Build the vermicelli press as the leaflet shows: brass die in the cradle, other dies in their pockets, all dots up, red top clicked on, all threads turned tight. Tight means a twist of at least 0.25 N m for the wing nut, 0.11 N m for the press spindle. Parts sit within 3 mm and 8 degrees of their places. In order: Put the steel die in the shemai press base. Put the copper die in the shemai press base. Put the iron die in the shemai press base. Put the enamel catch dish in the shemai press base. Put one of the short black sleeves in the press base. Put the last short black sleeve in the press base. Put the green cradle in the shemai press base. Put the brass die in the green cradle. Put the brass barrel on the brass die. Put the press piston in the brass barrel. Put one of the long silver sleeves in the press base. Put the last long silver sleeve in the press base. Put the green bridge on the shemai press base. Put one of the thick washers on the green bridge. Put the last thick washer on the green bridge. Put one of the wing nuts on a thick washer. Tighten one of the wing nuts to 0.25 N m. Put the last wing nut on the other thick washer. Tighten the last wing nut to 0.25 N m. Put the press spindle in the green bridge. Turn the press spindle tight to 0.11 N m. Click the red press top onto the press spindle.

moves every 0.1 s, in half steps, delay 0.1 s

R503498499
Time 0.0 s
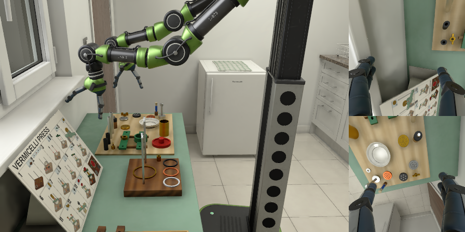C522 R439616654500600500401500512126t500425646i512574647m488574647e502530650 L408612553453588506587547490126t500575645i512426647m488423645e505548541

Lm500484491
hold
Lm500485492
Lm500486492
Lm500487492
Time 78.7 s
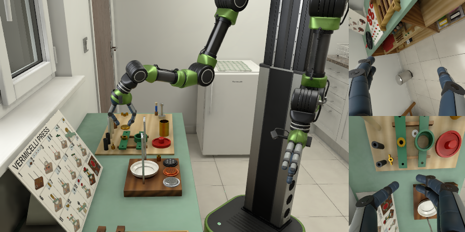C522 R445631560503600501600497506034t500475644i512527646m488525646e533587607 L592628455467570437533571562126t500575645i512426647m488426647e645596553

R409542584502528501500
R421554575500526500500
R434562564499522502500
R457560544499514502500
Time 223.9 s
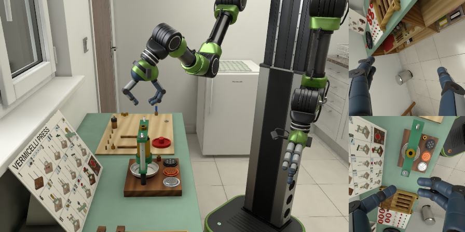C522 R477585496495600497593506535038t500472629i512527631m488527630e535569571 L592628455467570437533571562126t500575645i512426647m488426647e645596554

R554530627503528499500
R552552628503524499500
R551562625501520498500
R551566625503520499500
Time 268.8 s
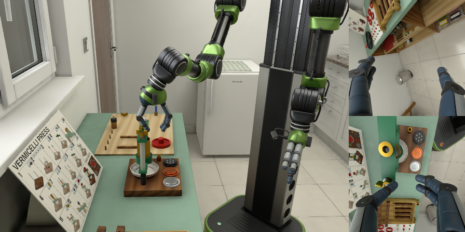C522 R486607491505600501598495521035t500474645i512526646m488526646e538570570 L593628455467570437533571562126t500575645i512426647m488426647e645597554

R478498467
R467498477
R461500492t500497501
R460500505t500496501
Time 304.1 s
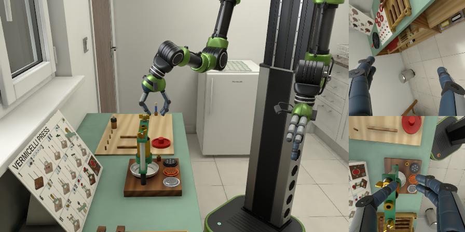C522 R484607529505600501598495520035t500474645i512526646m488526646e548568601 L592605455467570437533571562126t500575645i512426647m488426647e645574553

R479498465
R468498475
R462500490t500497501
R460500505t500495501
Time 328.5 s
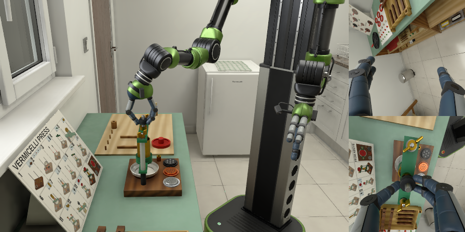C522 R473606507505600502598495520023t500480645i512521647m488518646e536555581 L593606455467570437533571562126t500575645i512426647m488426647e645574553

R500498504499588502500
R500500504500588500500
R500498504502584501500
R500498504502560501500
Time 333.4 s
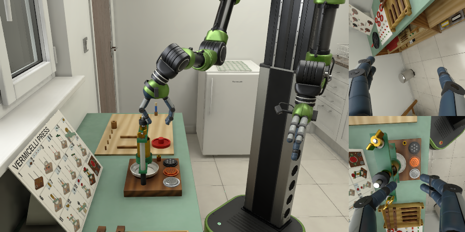C522 R487605505503600501600497507049t500470645i512535647m488536646e543558583 L593606455467570437533571562126t500575645i512426647m488426647e645574553

R466500504t500489501
R466500515t500488501
R469502526t500490500
R476502535t500492500
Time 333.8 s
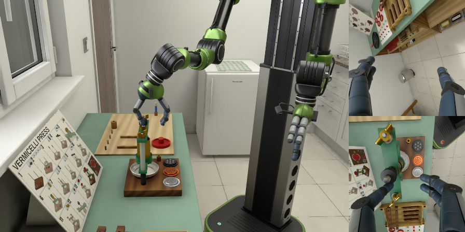C522 R482605504503600500600497508058t500461646i512535647m488536646e540556581 L593606454467570437533571562126t500575645i512426647m488426647e645574553

R488502541t500497500
R498500540t500502500
R508498534t500504500
R516500529t500506500
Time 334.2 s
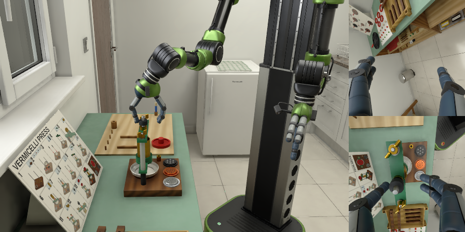C522 R479606510503600500600497507064t500455646i512535647m488536646e540558584 L592605455467570437533571562126t500575645i512426647m488426647e645574554

R522500522t500507500
R526500515t500508500
R529500505t500509500
R532500495t500510499
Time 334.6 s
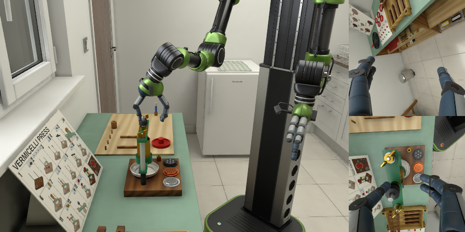C522 R482606514503600501600497507061t500457646i512535647m488536646e543561588 L592606455467570437533571562126t500575645i512426647m488426647e645574553

R530500483t500509499
R525500473t500507499
R515498465
R507498463
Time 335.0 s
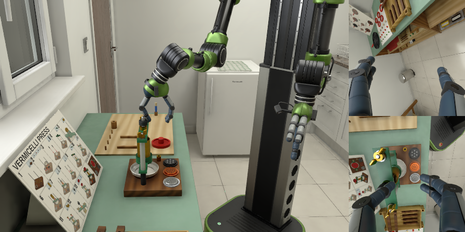C522 R487606512503600501600497506050t500469645i512535647m488536646e544561588 L593605455467570437533571562126t500575645i512426647m488426647e645574553

R496500466t500497501
R487500470t500495501
R480500479t500493501
R473500487t500491501
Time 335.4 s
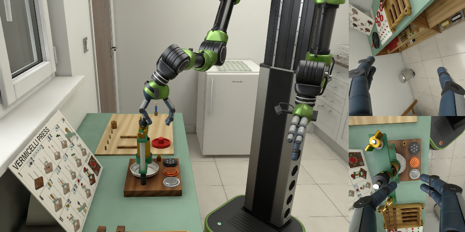C522 R487606505503600501600497507048t500471644i512535647m488536646e543558583 L593606454467570437533571562126t500575645i512426647m488426647e645574553

R469500498t500490501
R466500508t500488501
R467500522t500488501
R472500530t500489501
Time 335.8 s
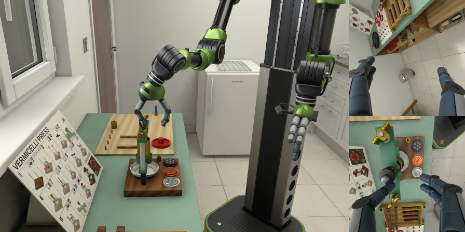C522 R483606503503600500600497508054t500465645i512535647m488536646e541556580 L593606454467570437533571562126t500575645i512426647m488426647e645574553

R482502529
R494500519t500499500
Rt500503500
Rt500504500
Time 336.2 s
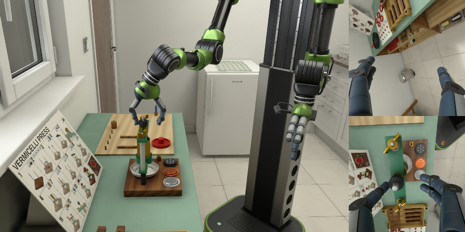C522 R479607507503600500600497507063t500455646i512535647m488536646e540557582 L592605455467570437533571562126t500575645i512426647m488426647e645574554

Rt500506500
Rt500507500
R502498505t500509500
R502498517t500509499
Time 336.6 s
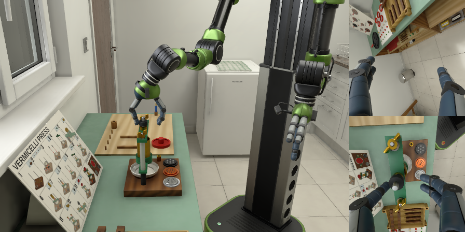C522 R479607507503600501600497507062t500457646i512535647m488536646e539557582 L592606455467570437533571562126t500575645i512426647m488426647e645574554

R505500528t500510499
R511500534t500510499
R518500533t500511499
R526498526t500512499
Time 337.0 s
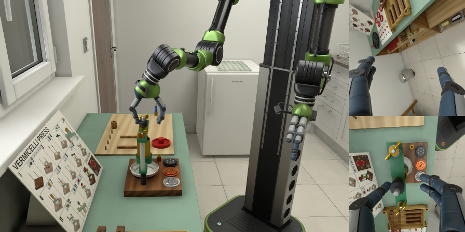C522 R479607511503600500600497507061t500458646i512535647m488536646e540558585 L592606455467570437533571562126t500575645i512426647m488426647e645574554

R531500518t500513499
R534500505
R533498494t500509499
R529500482
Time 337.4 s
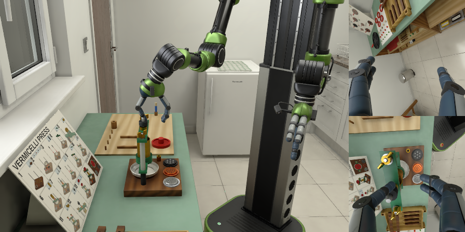C522 R484607514503600501600497506050t500468645i512535647m488536646e543561588 L592605455467570437533571562126t500575645i512426647m488426647e645574554

R524500474t500501499
R514500471t500498500
R507500472t500495500
R498498471t500493501
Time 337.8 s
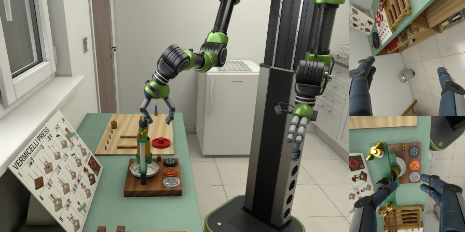C522 R487607510503600501600497507046t500472644i512535647m488536646e544561587 L593606455467570437533571562126t500575645i512426647m488426647e645574553

R490498474t500492501
R481500478t500490501
R474500485t500489501
R468502496t500488501
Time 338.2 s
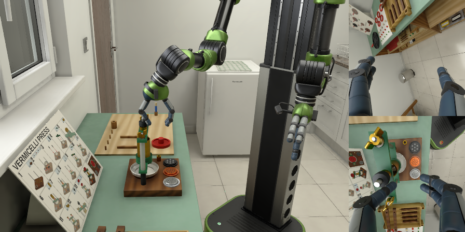C522 R486607505503600501600497507049t500470644i512535647m488536646e543558582 L593606455467570437533571562126t500575645i512426647m488426647e645574553

R466502508t500488501
R468502521t500489501
R473500531t500492501
R483500539
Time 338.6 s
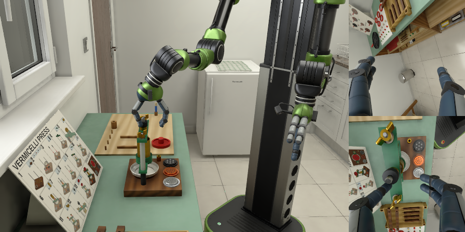C522 R481607504503600500600497508061t500458645i512535647m488536646e540556581 L592606454467570437533571562126t500575645i512426647m488426647e645574553

R492500539t500501501
R503500536t500504500
R509500533t500506500
R518500529t500507500
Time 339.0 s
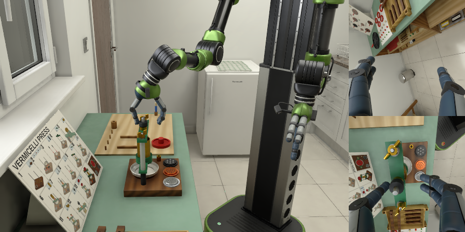C522 R479607511503600500600497507064t500455646i512535647m488536646e540558585 L592606455467570437533571562126t500575645i512426647m488426647e645574554

R523500520t500508500
R530500512t500509499
R532500500t500509499
R534500489t500510499
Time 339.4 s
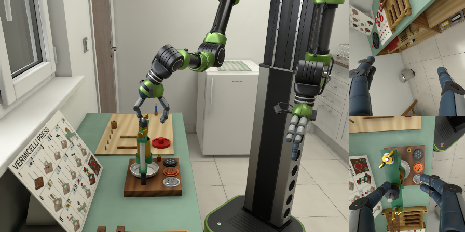C522 R483608514503600501600497506060t500459646i512535647m488536646e543561588 L592606455467570437533571562126t500575645i512426647m488426647e645574554

R529498477t500508499
R521498471t500505499
R511498465
R502500464t500498500
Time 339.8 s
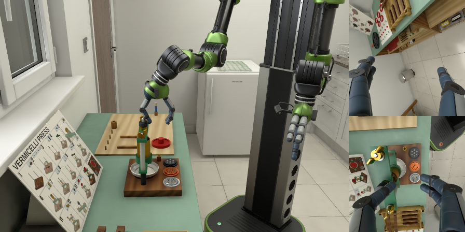C522 R487608511503600501600497506049t500469644i512535647m488536646e544561587 L593606455467570437533571562126t500575645i512426647m488426647e645574553

R494500467t500496501
R485500473t500493501
R476500482t500492502
R471500490t500490502
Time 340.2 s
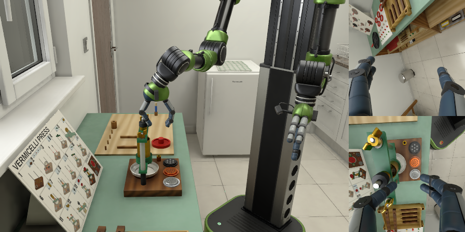C522 R487608505503600501600497507048t500471644i512535647m488536646e543558583 L593606454467570437533571562126t500575645i512426647m488426647e645574553

R467500497t500489502
R467500502t500488501
R469500503t500489501
R472500505t500492500
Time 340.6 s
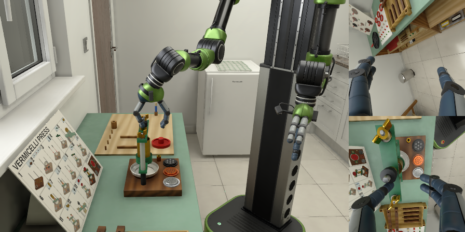C522 R482608503503600501600497508056t500462646i512535647m488536646e540556580 L593606454467570437533571562126t500575645i512426647m488426647e645574553

R473500512
R466502524t500503499
R462504534t500506500
R471504527
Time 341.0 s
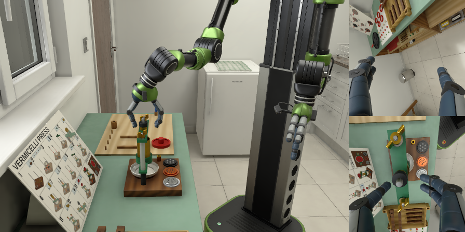C522 R476608506503600501600497507060t500458646i512535647m488536646e538554580 L592606455467570437533571562126t500575645i512426647m488426647e645574554

Rt500503500
hold
hold
hold
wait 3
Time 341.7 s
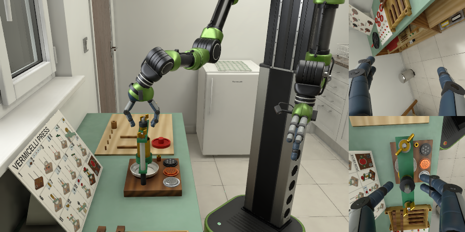C522 R473609508503600501600497507056t500463646i512535647m488536646e537555582 L593606455467570437533571562126t500575645i512426647m488426647e645574553

R516494504
R531490506
R536490506
R529494505
R520496514
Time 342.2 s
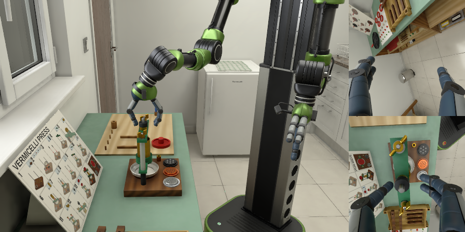C522 R477608509503600500600497507056t500463646i512535647m488536646e539557583 L592606455467570437533571562126t500575645i512426647m488426647e645574553

R515498522t500503500
R516500528t500506499
R521500528t500508499
R527500522t500509499
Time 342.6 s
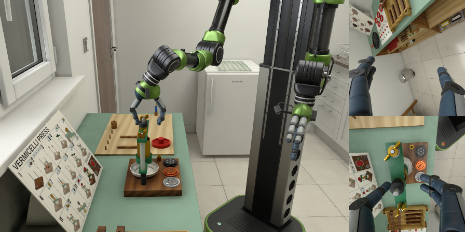C522 R479608511503600500600497507062t500457646i512535647m488536646e541559586 L592606455467570437533571562126t500575645i512426647m488426647e645574554

R529500514t500510499
R524500511t500510499
R514500512t500509499
R493500512t500505500
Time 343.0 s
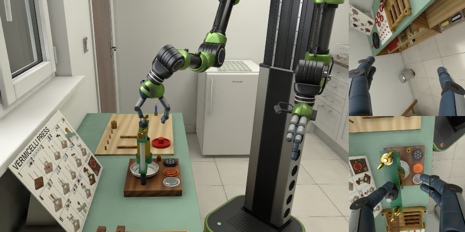C522 R483608514503600500600497507054t500464645i512535647m488536646e543561589 L592605455467570437533571562126t500575645i512426647m488426647e645574554

R476498510t500500501
R466498499t500496501
R464498487t500495501
R461502467t500496500
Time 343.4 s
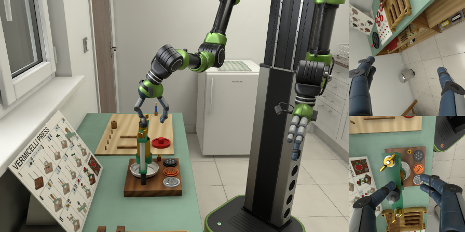C522 R481608515503600501600497507052t500467645i512535647m488536646e542561589 L593606455467570437533571562126t500575645i512426647m488426647e645574553

R460506457
R471504465
R485502482
hold
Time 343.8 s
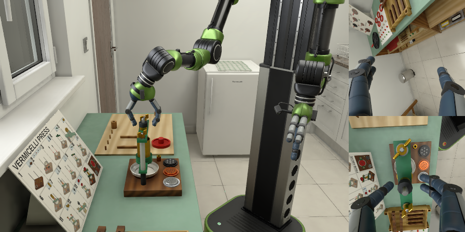C522 R474609509504600501600496507055t500463645i512535647m488536646e537556582 L592606455467570437533571562126t500575645i512426647m488426647e645574553

hold
hold
hold
hold
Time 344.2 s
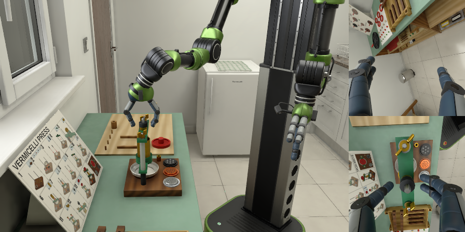C522 R473609508503600501600497507055t500463645i512535647m488536646e537555582 L593606455467570437533571562126t500575645i512426647m488426647e645574554

hold
hold
hold
hold
R501498503500492500500t500505500i500495500m500495500
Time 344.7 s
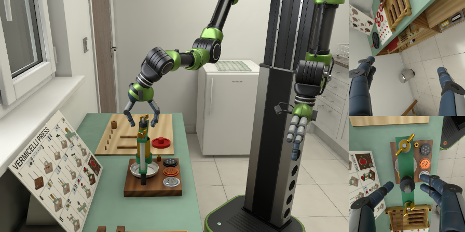C522 R473609508503600501600497507055t500463645i512535647m488536646e537555582 L592606455467570437533571562126t500575645i512426647m488426647e645574553

R502498501500484500500
R500498500500472500500t500505500i500495500m500495500
R500500500500464500500t500505500i500494500m500495500
R501500503500458500500t500505500i500494500m500495500
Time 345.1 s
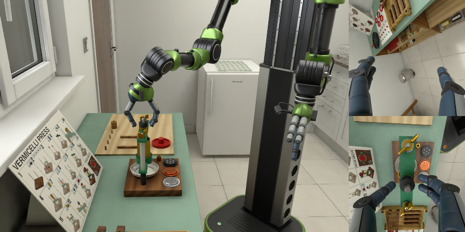C522 R473609508503600501598497518046t500468645i512531647m488531646e537556582 L593606455467570437533571562126t500575645i512426647m488426647e645574554

R501498503500456500500t500505500i500494500m500495500
R501498503497464501500t500505500i500494500m500495500
R499498502498474499500t500505500i500494500m500495500
R501498503498486499500t500505500i500494500m500495500
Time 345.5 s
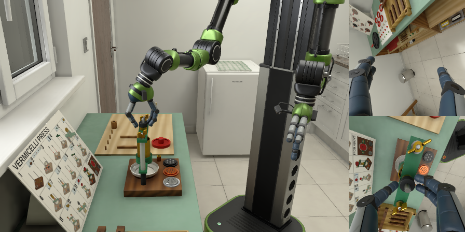C522 R473609508503600502592497540033t500474645i512523647m488525646e537557585 L592606455467570437533571562126t500575645i512426647m488426647e645574553

Rt500505500i500494500m500495500
Rt500505500i500494500m500496500
Rt500499500i500499499m500495500
Rt500504498i500496498m500498499
R502500501500504500500t500510497i500491497m500494498
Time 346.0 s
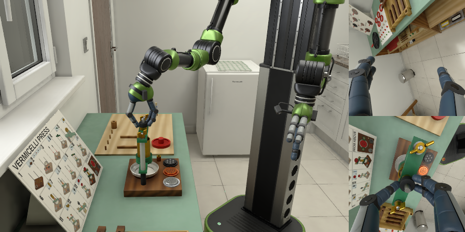C522 R473609508503600501590496544026t500477646i512520647m488520647e537558586 L592606455467570437533571562126t500575645i512426647m488426647e645574553

R499500502500528500500t500515495i500488496m500492497
R501498503500556500500t500511496i500491497m500493498
R501498503500576500500i500491497
R501498503501586503500t500512496i500490497m500491497
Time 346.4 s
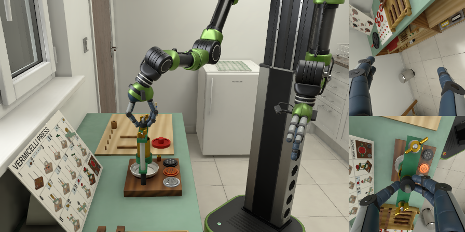C522 R473609508504600501597496526023t500479645i512519647m488520646e537557584 L592606455467570437533571562126t500575645i512426647m488426647e645574553

R501498503501588503500t500513496i500489497m500490497
R502498501501588503500t500514495i500488496m500489496
R502498501500588500500
R502498501500588500500
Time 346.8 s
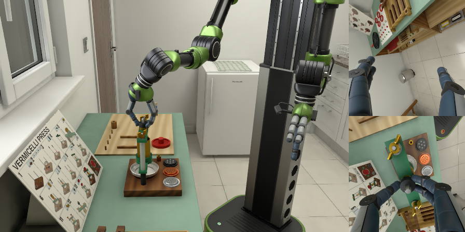C522 R473609509503600499597497476022t500480645i512517646m488520646e535552579 L593606455467570437533571562126t500575645i512426647m488426647e645574553

R501496498500590500500i500491497m500487496
R498496495499590502500
R497496494499590502500i500495498m500485495
R496496495499584502500
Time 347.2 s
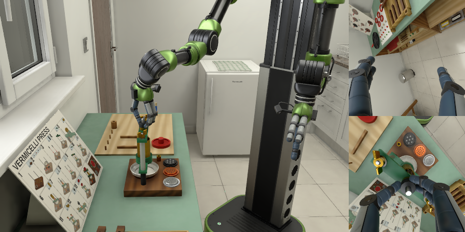C522 R474609509503600498572496431020t500481644i512513645m488522647e532545572 L593605455467570437533571562126t500575645i512426647m488426647e645574553

R494494494500560500500i500494497m500487496
R491494495500534500500
R490494494
hold
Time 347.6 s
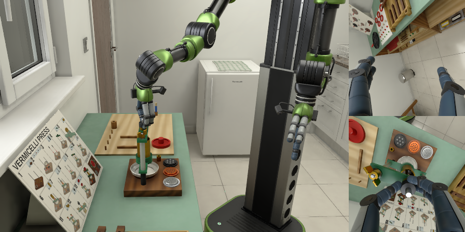C522 R475610509502600498547497412018t500481644i512509644m488523647e528537566 L593606455466570437533571562126t500575645i512426647m488426647e645574553

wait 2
Rt500506498i500499499m500493498
R488492493t500499500i500500499m500499500
R488488493496496502500t500498500i500502500m500501500
R488486493496488502500t500497500i500503500m500502500
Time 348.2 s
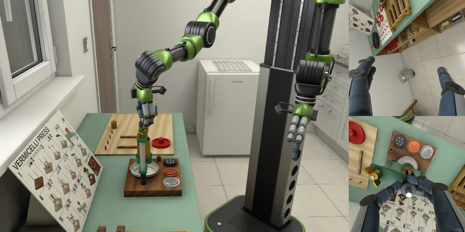C522 R475610509503600498546497411019t500481644i512509644m488524647e527537566 L593606455466570437533571562126t500575645i512426647m488426647e645574553

R488478493496478502500t500497500i500505500m500503500
R490472494497468501500t500492501i500515501m500508500
R491466495497460501500t500489501i500523501m500511500
R499472502500456500500t500489501i500522501m500506500
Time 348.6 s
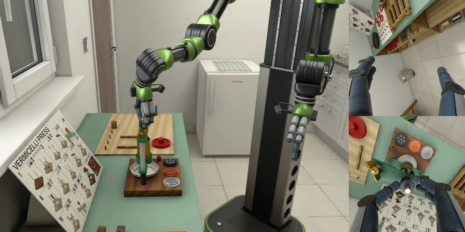C522 R474607508502600497555497417030t500476645i512518645m488528647e528539567 L593606455467570437533571562126t500575645i512426647m488426647e645574553

R502472504500454500500t500494500i500512501
R503468506500454500500t500497500i500502501
R505458512500460500500
R505454524500468500500
